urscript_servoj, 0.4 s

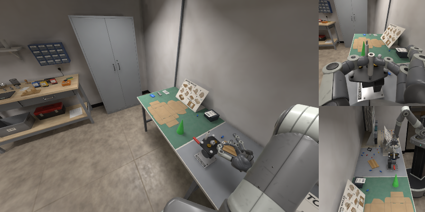R joints 24 35 -26 138 61 117 -118, 509 -97 293, 81 58 -14, 58 -81 0, 9, tips 0 -19 157, 30 98 175, 0 13 159, -30 95 176. Torso joints 841. Base. Camera 23 181 903, 75 22 -62, 28 -96 0
servoj([0.4197, 0.6194, -0.4468, 2.4170, 1.0602, 2.0388, -2.0649])
rq_move(241)
set_thumb([0.000, -0.019, 0.157])
set_index([0.030, 0.098, 0.175])
set_middle([0.000, 0.013, 0.159])
set_ring([-0.030, 0.095, 0.176])
set_torso([0.841])
set_base([0.000, 0.000, 0.0000])

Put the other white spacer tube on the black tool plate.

servoj([0.4506, 0.6963, -0.4069, 2.4006, 1.0691, 2.0530, -2.1326])
rq_move(255)
set_thumb([0.000, -0.011, 0.153])
set_middle([0.000, 0.001, 0.152])
set_ring([-0.030, 0.096, 0.176])
set_base([0.000, 0.000, 0.0005])
